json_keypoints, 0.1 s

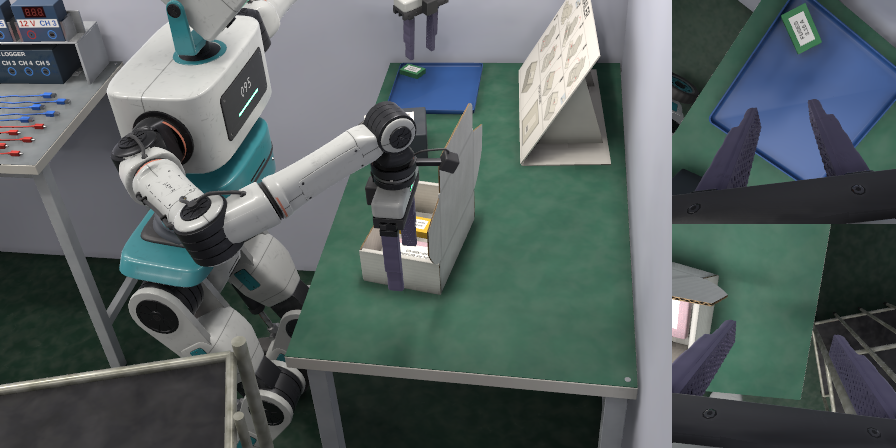R 506 -273 190, 0 1 -100, 3 -100 -1, 100. L 348 575 127, -10 12 -99, 66 75 2, 51. Base. Camera 814 -1303 1118, -29 73 -61, 95 28 -12
{"right": {"points": [506.0, -273.9, 309.9, 504.3, -213.4, 190.2, 507.8, -333.1, 189.6]}, "left": {"points": [359.5, 560.7, 245.2, 371.2, 601.6, 127.5, 323.9, 548.2, 125.9]}, "base": [0.0, 0.0, 0.000]}

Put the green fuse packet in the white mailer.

{"right": {"points": [505.7, -273.8, 309.7, 504.3, -213.7, 189.8, 507.6, -333.4, 189.5]}, "left": {"points": [343.7, 619.4, 239.2, 344.6, 667.3, 123.5, 308.9, 605.6, 119.7]}}
